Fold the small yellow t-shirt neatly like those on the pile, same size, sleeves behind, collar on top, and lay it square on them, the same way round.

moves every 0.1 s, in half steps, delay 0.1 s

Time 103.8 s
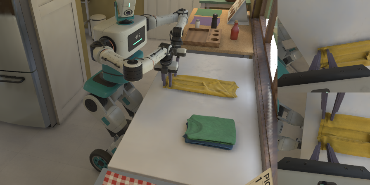C533 R539710597509597524594499467025e492643517 L549710625488594468594500465025e573644720

hold
L503506500502500499500
hold
R499508498500500500495 L500508500500500500496
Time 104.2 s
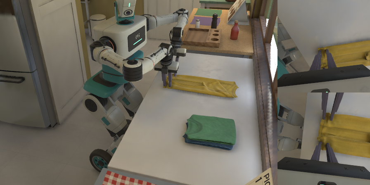C533 R539710597509597524594500467021e492643517 L549710625489594468594500466021e573644720

hold
hold
hold
R499508498498500501495 L500506500501500502495
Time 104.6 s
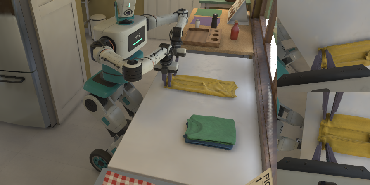C533 R539710597509597524594500467017e492643517 L549710625489594467594499466018e573644720

hold
L503508500
hold
R502508499500502500496 L501506502500500500496
